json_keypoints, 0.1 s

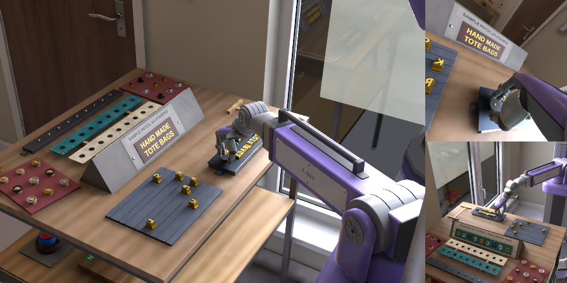R 589 -290 40, 1 0 -100, 87 -49 0, 18, tips 10 31 121, 26 62 123, 8 66 123, -8 29 64, -17 31 57. Base. Camera -88 932 1021, 42 -72 -55, -86 -51 1
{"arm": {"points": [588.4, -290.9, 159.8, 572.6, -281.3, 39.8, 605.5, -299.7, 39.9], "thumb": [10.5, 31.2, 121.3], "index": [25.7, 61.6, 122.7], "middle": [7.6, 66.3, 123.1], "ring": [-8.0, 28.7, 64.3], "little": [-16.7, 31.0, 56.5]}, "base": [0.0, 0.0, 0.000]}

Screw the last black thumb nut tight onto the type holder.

{"arm": {"points": [588.0, -292.1, 160.1, 578.2, -285.8, 40.2, 597.1, -298.9, 40.1], "thumb": [27.6, 66.2, 102.3], "index": [20.2, 40.4, 114.8], "middle": [5.2, 47.1, 114.5], "ring": [-8.6, 29.1, 62.6], "little": [-16.5, 30.7, 58.0]}, "base": [0.0, -0.1, 0.000]}
